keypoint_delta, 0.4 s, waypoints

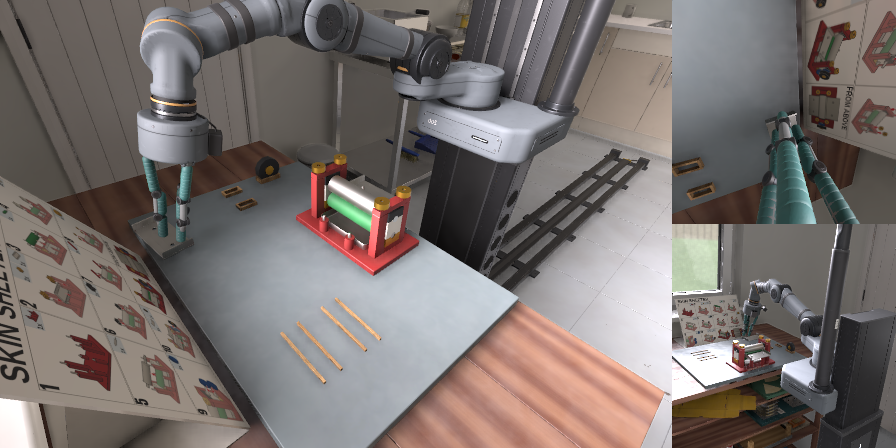R -271 401 513, -16 97 -17, -18 -20 -96, 23. Base. Camera 467, 2 60 80, 100 -3 0

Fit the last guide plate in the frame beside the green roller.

R498523499500500498499500498
